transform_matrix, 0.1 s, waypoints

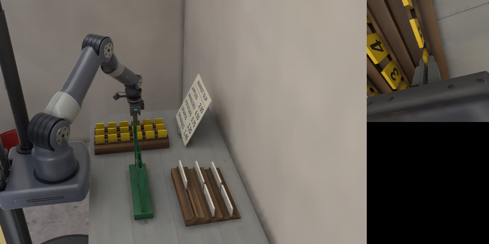R 378 441 43, 0 0 -100, 0 100 0, 5. Base. Camera 295 -1202 1135, 16 82 -55, 98 -18 2
matrix: -1.000 -0.001 -0.001 0.378 -0.001 1.000 0.002 0.441 0.001 0.002 -1.000 0.043; gripper: 0.005
base: 0.000 0.000 0.000

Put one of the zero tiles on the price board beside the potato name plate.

matrix: -1.000 -0.001 -0.001 0.378 -0.001 1.000 -0.001 0.441 0.001 -0.001 -1.000 0.073; gripper: 0.000
base: 0.000 0.001 0.000
